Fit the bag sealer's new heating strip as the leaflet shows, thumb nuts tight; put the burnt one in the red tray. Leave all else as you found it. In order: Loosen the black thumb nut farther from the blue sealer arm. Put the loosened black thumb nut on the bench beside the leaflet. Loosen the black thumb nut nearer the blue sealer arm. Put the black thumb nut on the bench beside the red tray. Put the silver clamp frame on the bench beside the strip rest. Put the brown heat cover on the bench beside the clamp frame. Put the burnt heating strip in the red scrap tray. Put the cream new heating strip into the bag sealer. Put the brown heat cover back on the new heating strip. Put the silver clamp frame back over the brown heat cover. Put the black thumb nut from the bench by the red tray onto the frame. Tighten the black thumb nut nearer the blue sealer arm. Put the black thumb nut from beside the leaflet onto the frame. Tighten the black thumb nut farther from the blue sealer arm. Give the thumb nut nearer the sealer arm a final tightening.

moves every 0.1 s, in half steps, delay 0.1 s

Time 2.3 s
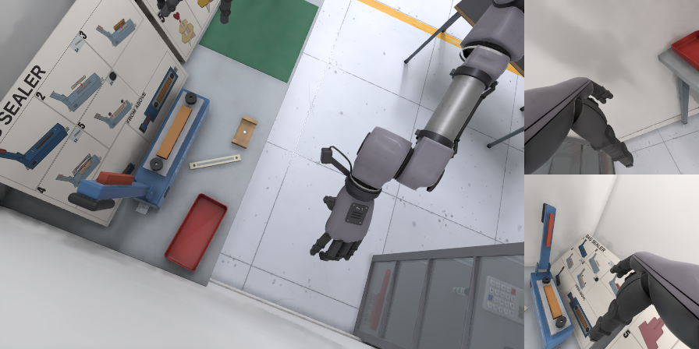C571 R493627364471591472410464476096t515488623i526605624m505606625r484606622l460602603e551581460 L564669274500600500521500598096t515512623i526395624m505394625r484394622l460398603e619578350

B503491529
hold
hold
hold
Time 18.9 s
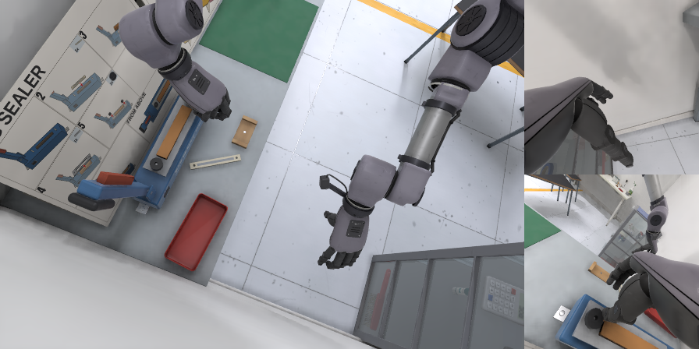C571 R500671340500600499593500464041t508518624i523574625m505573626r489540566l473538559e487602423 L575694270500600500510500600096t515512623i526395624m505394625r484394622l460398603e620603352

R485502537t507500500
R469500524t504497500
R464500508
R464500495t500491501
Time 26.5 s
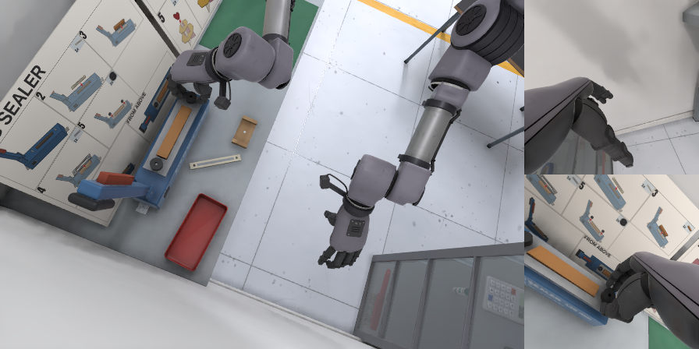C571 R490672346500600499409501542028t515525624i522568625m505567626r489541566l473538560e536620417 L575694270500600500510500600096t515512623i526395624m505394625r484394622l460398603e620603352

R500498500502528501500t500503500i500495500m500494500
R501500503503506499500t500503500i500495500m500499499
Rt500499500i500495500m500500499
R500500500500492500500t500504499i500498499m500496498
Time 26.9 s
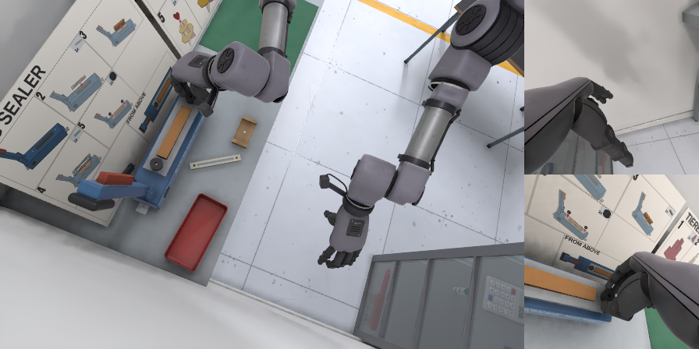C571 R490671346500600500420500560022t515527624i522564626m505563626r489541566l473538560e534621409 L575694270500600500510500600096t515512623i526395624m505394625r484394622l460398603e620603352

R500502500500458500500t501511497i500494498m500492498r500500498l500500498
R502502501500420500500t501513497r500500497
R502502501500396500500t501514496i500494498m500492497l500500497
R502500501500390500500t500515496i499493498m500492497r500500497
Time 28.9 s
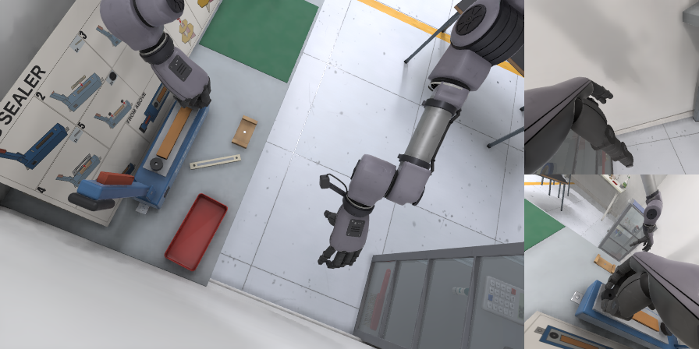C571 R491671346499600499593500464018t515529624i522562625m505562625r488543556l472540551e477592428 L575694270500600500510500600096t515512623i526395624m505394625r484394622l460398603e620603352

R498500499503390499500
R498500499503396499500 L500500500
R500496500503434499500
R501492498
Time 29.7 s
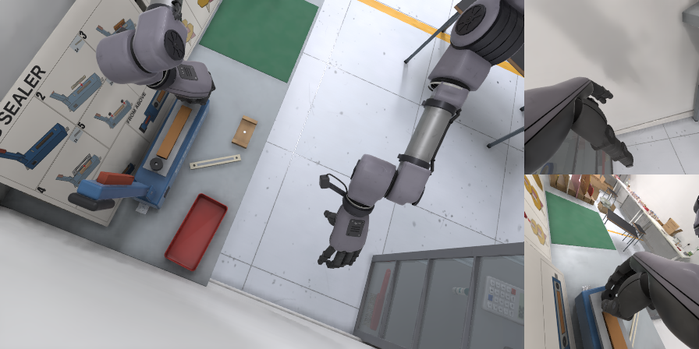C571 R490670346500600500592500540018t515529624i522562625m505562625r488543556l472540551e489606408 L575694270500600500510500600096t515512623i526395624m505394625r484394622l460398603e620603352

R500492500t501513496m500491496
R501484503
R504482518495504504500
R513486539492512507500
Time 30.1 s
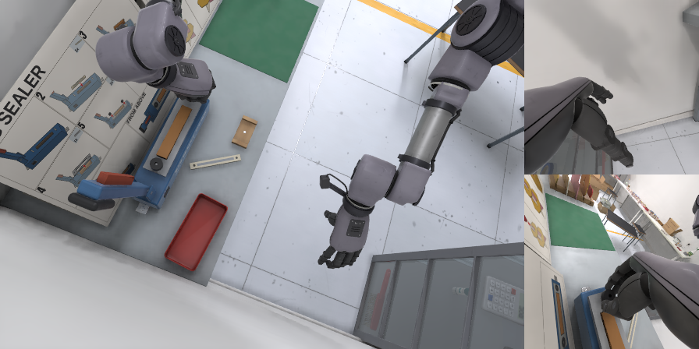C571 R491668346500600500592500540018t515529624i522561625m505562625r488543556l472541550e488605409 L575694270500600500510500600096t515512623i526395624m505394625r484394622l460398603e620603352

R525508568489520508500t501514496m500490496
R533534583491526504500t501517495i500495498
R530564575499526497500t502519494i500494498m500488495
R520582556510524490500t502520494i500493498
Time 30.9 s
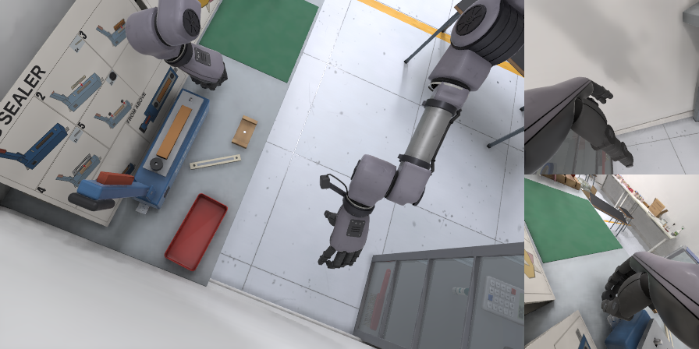C571 R498686365500600500599500516018t515529624i522561624m505562625r488543556l472541550e490603429 L575694270500600500510500600096t515512623i526395624m505394625r484394622l460398603e620603352

R502514501i500501500
R500506500m500501500
Rt500499500i500502500m500501500
Rt500497500i500503500m500503500
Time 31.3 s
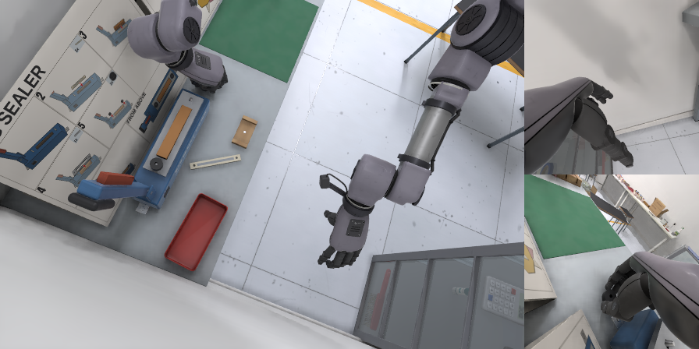C571 R498688365500600500599500516021t515527624i522562625m505564626r488543556l472541550e493605427 L575694270500600500510500600096t515512623i526395624m505394625r484394622l460398603e620603352

R500500500500502500500t500493500i501509500m500509499r500499503l500499502
Ri501508500m500507500r500499505l500499504
Rt500497500r500499505l500499504
Rr500499506l500499505
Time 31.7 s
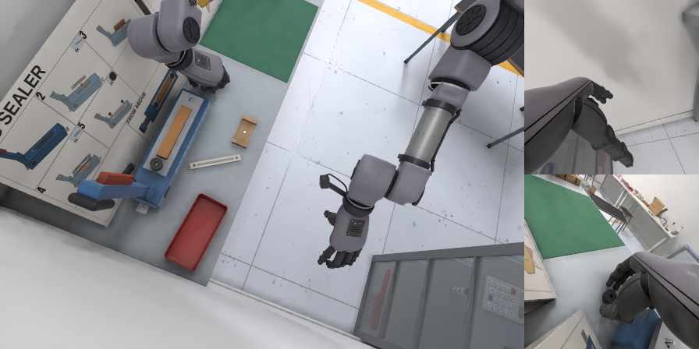C571 R498689365500600500599500516035t514521624i523570625m505572625r488542559l472540553e493605428 L575694270500600500510500600096t515512623i526395624m505394625r484394622l460398603e620603352

R500496500t500501500i500501500r500499505l500499504
R500480500r500499504l500499504
R499460497l500499503
R492434485493500505500l500499502
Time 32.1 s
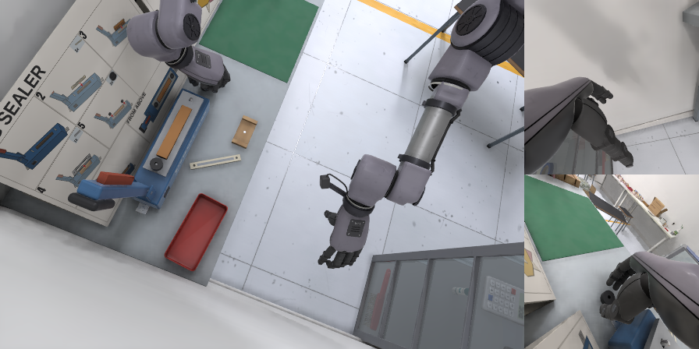C571 R498686365500600500599500516035t515521624i523571625m505572626r489540565l473539558e492604428 L575694270500600500510500600096t515512623i526395624m505394625r484394622l460398603e620603352

R485414465483500511500
R477414440472500519500
R474428418465500522500
R469446402465500522500
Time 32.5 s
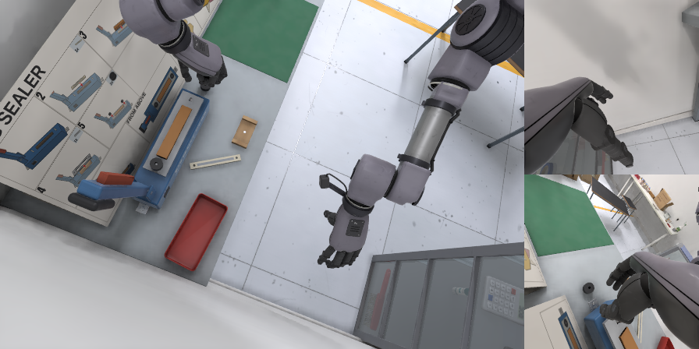C571 R494670356490598486598512515035t515521624i523572625m505572626r489540565l473538560e480594432 L575694270500600500510500600096t515512623i526395624m505394625r484394622l460398603e620603352

R465462395472502519500
R463474396482520504500
R465484404492542489500
R470492425498560478500
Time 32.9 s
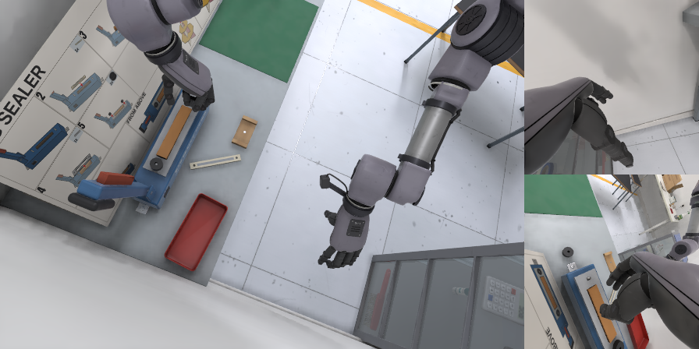C571 R486662335480594472598522503035t515522624i523572625m505572626r489540566l473538560e479595425 L575694270500600500510500600096t515512623i526395624m505394625r484394622l460398603e620603352

R479496446498568474500
R483500459498572474500
R484500462498574474500
R488502464499578477500
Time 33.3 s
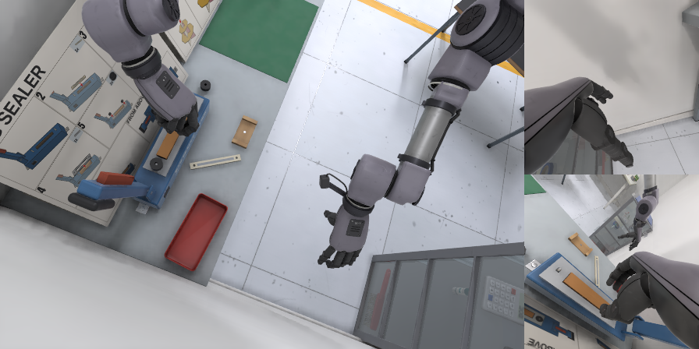C571 R482661324485597480590505457035t515522624i523572625m505572626r489540566l473538560e478595419 L575694270500600500510500600096t515512623i526395624m505394625r484394622l460398603e620603352

R488504467500578479500
R489504469501576480500
R489504469502576483500
R489506469504578484500
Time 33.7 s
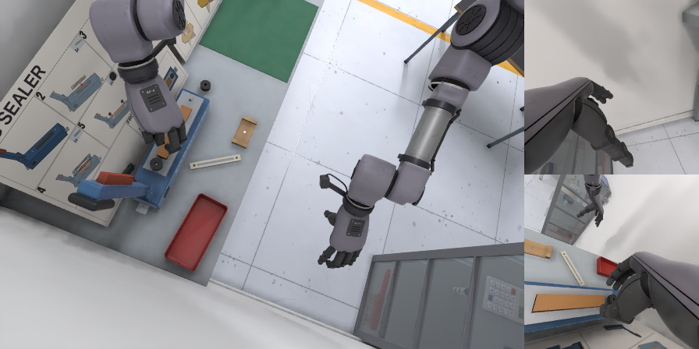C571 R480662318490599486561495421035t515522624i523572625m505572626r489540566l473538560e481598420 L575694270500600500510500600096t515512623i526395624m505394625r484394622l460398603e620603352

R489508469503580486500
R489510469504580488500
R489512469506580489500
R489516469507576490500
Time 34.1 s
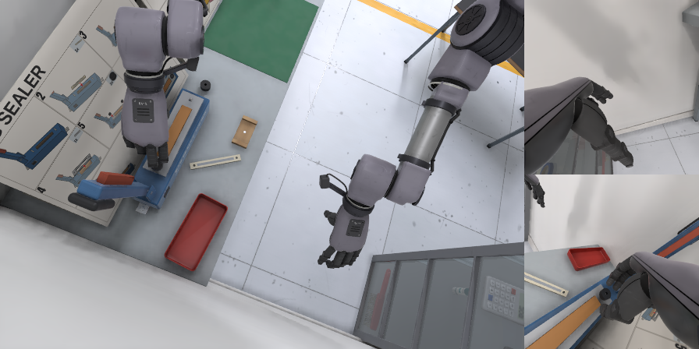C571 R477663311496600494502494400035t515522624i523572625m505572626r489540566l473538560e492607417 L575694270500600500510500600096t515512623i526395624m505394625r484394622l460398603e620603352

R489520469508570493500
R492528477506552497500
R498532487503532499500
R499524497502514501500
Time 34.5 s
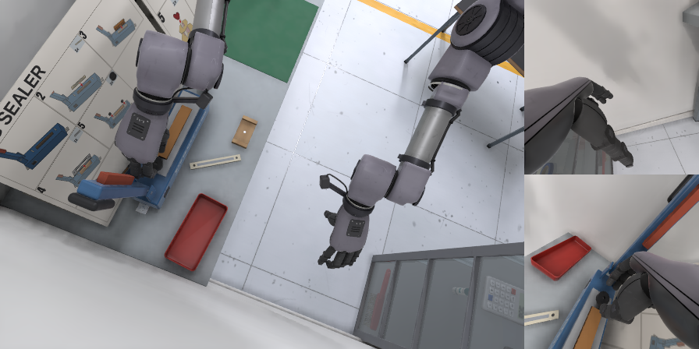C571 R475667305500600499460500408035t515522624i523572625m505572626r489540566l473538560e505614407 L575694270500600500510500600096t515512623i526395624m505394625r484394622l460398603e620603352

R500510500
hold
hold
R502506501t500501500m500499499
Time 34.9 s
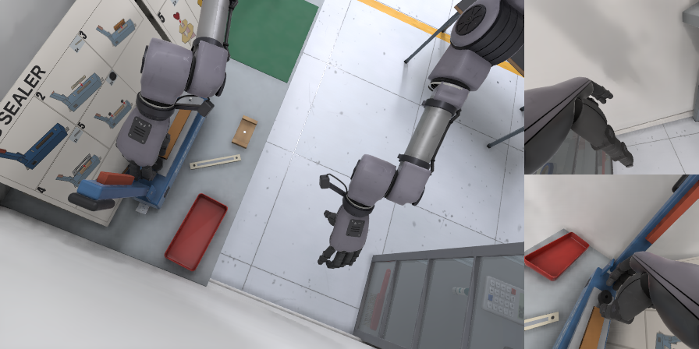C571 R475670305500600500457500410035t515522624i523572625m505572626r489540566l473538560e508615405 L575694270500600500510500600096t515512623i526395624m505394625r484394622l460398603e620603352

R500512500t501504500i500499500m500497499
R500512500t501514497i500494499m500493498r500500498l500500498
R500510500t500502500i500498500m500498500r500500501l500499500
Rt500502501i500497501m500497501
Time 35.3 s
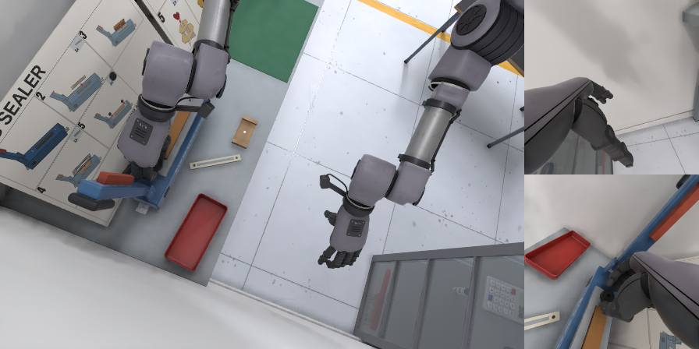C571 R475671305500600500457500410024t515528623i522568625m505567624r489540565l473538559e508616405 L575694270500600500510500600096t515512623i526395624m505394625r484394622l460398603e620603352

R498502499t500495501i500498501m500497501l500500501
Ri500496501
Ri499494500m500495500
Ri499494500m500495500
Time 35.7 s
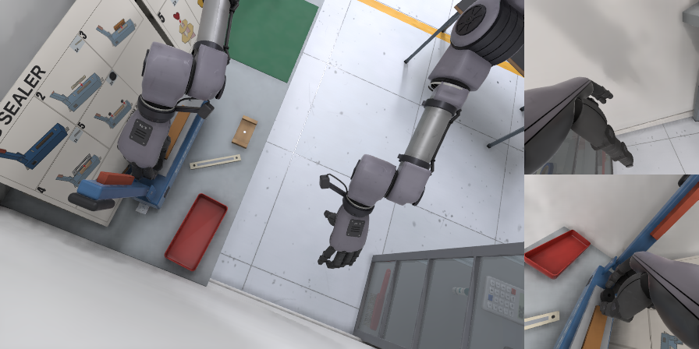C571 R475672305500600500457500410026t515524624i522566626m505564625r489540566l473537560e508616405 L575694270500600500510500600096t515512623i526395624m505394625r484394622l460398603e620603352

Ri499493499m500498500
R501500503500476500500t500508499i500495498m500497498r500500499l500500499
R501502503500432500500t501519495i499491496m500493496r500500497l500500498
R500502504502398501500t502528491i499486494m500488494l500500497
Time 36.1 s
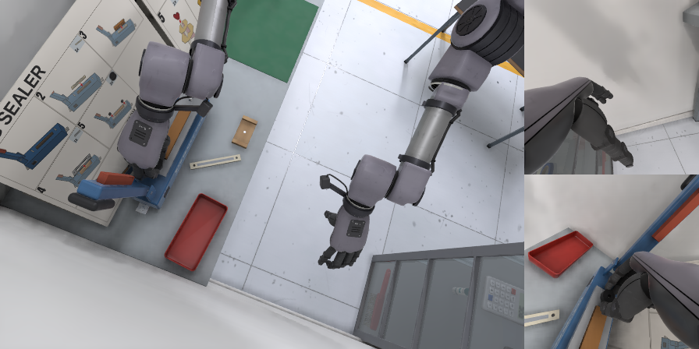C571 R475672305500600500467500406021t515526624i522562626m505562625r489540566l473538559e507615405 L575694270500600500510500600096t515512623i526395624m505394625r484394622l460398603e620603352

R499500502500386500500t502525492i499485495r500500497
R499500502501386498500i499484495m500487495r500500497l500500498
R498500504501384498500l500500498
R496500503501382498500r500500497l500500498
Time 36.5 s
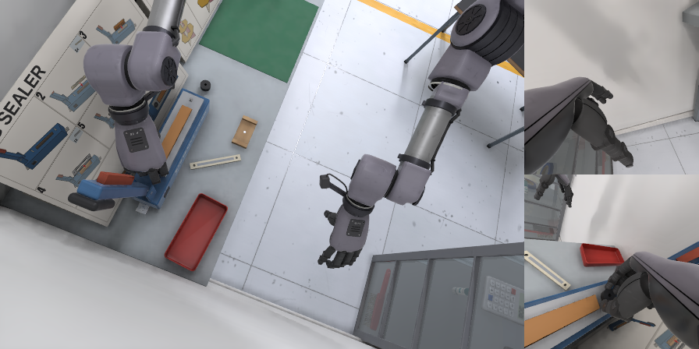C571 R475672305499600501543501410018t516528624i522561625m505561625r489540562l473538556e493608401 L575694270500600500510500600096t515512623i526395624m505394625r484394622l460398603e620603352

R496500503501380498500t501524491r500500497l500500498
R497500501499402497500t500514496i499492497m500493497r500500499l500500499
R499498502499444497500t500501500i500499500m500499500r500500502l500500501
Rt500499500i500501500m500501500
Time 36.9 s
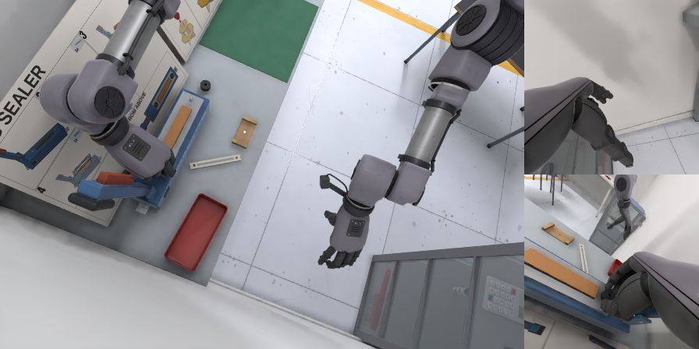C571 R475672305500600499592500461018t516528624i522562625m505561625r489540559l473538554e490601380 L575694270500600500510500600096t515512623i526395624m505394625r484394622l460398603e620603352

hold
Rt500499499m500500499
Rt500499500i500500499m500501500
Rt500496500i500504500m500504500
Rt499492501i501511500m500511500r500500502l500500502
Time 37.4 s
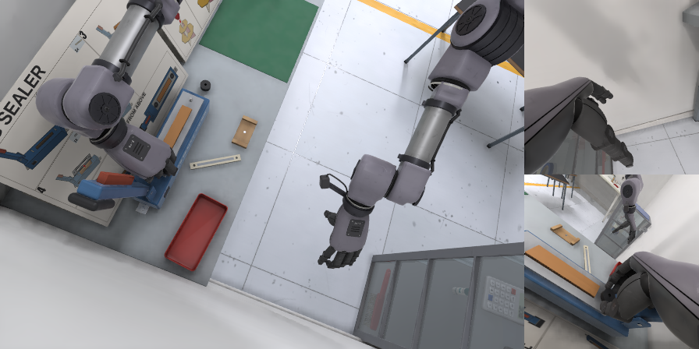C571 R475672305500600499594500465023t516526624i522564625m505564625r489540562l473538555e491600376 L575694270500600500510500600096t515512623i526395624m505394625r484394622l460398603e620603352

Rt499494501r500500503l500500503
Rt499497500i501506500m500506500r500500503l500500503
R502500496r500500502l500500502
R510500481t500501500r500500502
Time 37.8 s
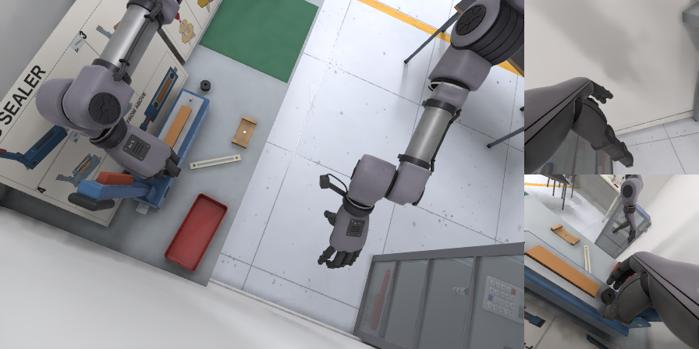C571 R475672305500600500594500465039t515520624i523574626m505573625r489540565l473538558e491600376 L575694270500600500510500600096t515512623i526395624m505394625r484394622l460398603e620603352

R522500467
R528500465
R530500478t500502500
R535500489t500506499
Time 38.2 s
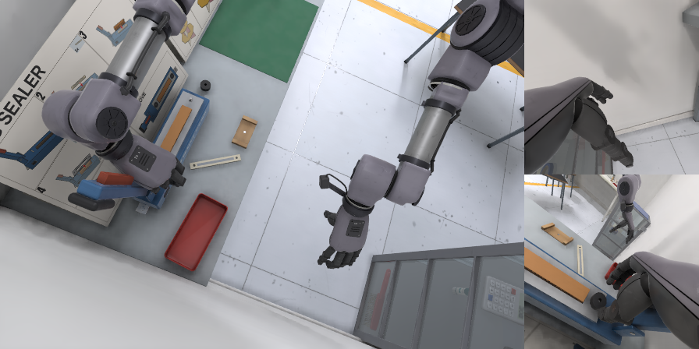C571 R478672300500600500594500465044t514515625i523574626m505573625r489540566l473538559e494600371 L575694270500600500510500600096t515512623i526395624m505394625r484394622l460398603e620603352

R542500498t501508499
R537500515t504511499
R525502534t506511499
R500504543t506506500
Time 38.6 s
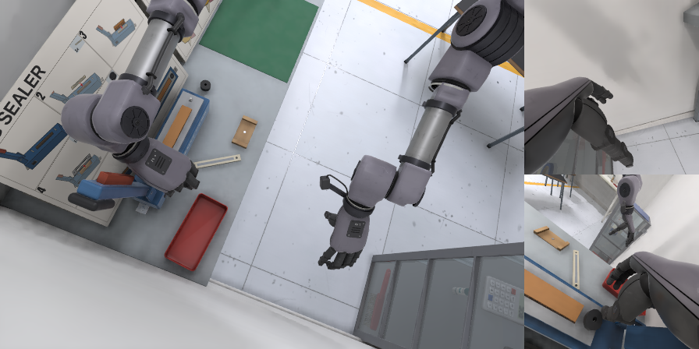C571 R485672300500600499594500465037t513522624i523574626m505573625r489540566l473538559e496603374 L575694270500600500510500600096t515512623i526395624m505394625r484394622l460398603e620603352

R482500534t503501500
R473498517t500497501
R467500507t498494501
R468500492t497493501
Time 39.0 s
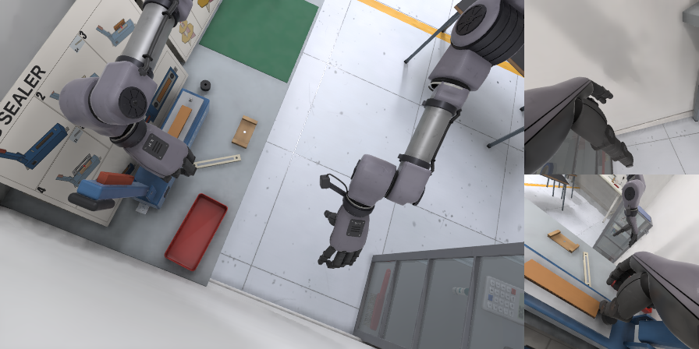C571 R482672307500600500594500465033t518526624i523574626m505573625r489540566l473538559e493604381 L575694270500600500510500600096t515512623i526395624m505394625r484394622l460398603e620603352

R473500479t496492501
R481498467t494491501
R497498462t493494500
R514498465500500500500t494499500
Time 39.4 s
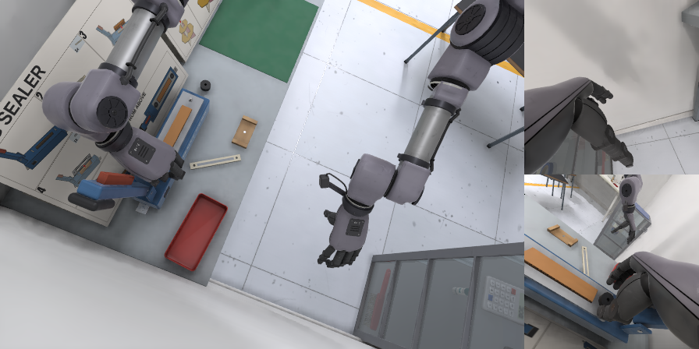C571 R477672303500600500593500464042t515517625i523574626m505573625r489540566l473538559e492601375 L575694271500600500510500600096t515512623i526395624m505394625r484394622l460398603e620603352

R527500478t497501500
R532500492t499503500
R534498500t502505500
R533500515t504507499
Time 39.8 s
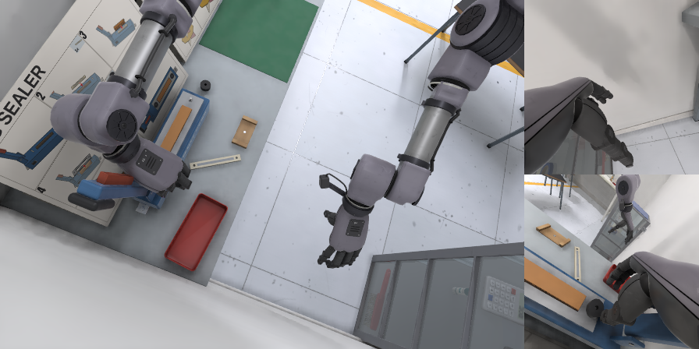C571 R481672299500600500593500464046t510513625i523574626m505573625r489540566l473538559e495601371 L575694270500600500510500600096t515512623i526395624m505394625r484394622l460398603e620603352

R523502533t506509499
R502504542t507507499
R482504538t508502500
R470500522t504499501
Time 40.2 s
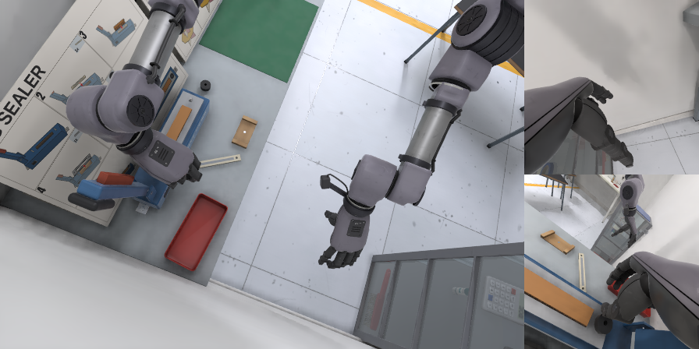C571 R485672304500600500594500465033t514526623i523574626m505573625r489540566l473538559e496605379 L575694270500600500510500600096t515512623i526395624m505394625r484394622l460398603e620603352

R463500510t502495502
R466500495t500494502
R470498479t497492501
R482498470t495491501
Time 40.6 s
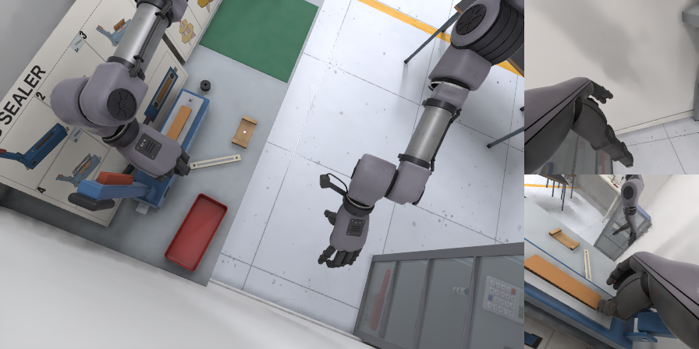C571 R480672306500600500593500464032t520526624i523574626m505573625r489540566l473538559e492603380 L575694271500600500510500600096t515512623i526395624m505394625r484394622l460398603e620603352

R497498462t493494500
R513498466t493499500
R527500476
R534500491t498505500
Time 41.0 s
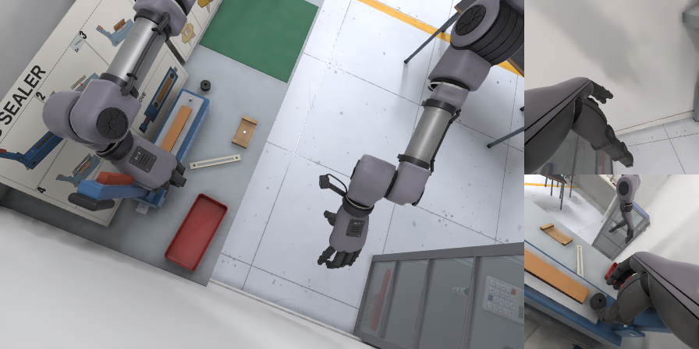C571 R479672300500600500593500464046t513513625i523574626m505573625r489540566l473538559e494600371 L575694270500600500510500600096t515512623i526395624m505394625r484394622l460398603e620603352

R539498498t500508499
R534500516t503510499
R523502533t506510499
R501504541t507506500
